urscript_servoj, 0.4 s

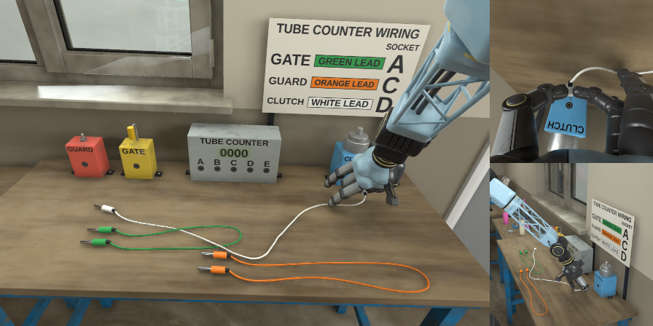R joints 30 83 36 69 -45 18 -121, 954 -84 852, 41 21 -88, -64 76 -12, 6, tips 0 -17 160, 30 90 178, 0 12 161, -30 90 178. Torso joints 736. Base. Camera 237 -231 1342, 65 53 -54, 65 -76 4
servoj([0.5299, 1.4451, 0.6301, 1.2055, -0.7846, 0.3123, -2.1088])
rq_move(245)
set_thumb([0.000, -0.017, 0.160])
set_index([0.030, 0.090, 0.178])
set_middle([0.000, 0.012, 0.161])
set_ring([-0.030, 0.090, 0.178])
set_torso([0.736])
set_base([0.000, 0.000, 0.0000])

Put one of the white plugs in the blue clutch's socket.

servoj([0.4929, 1.4428, 0.6080, 1.1789, -0.7709, 0.3104, -2.0616])
rq_move(255)
set_thumb([0.000, -0.005, 0.153])
set_index([0.030, 0.093, 0.177])
set_middle([0.000, -0.004, 0.152])
set_ring([-0.030, 0.093, 0.177])
set_base([0.000, 0.000, 0.0004])
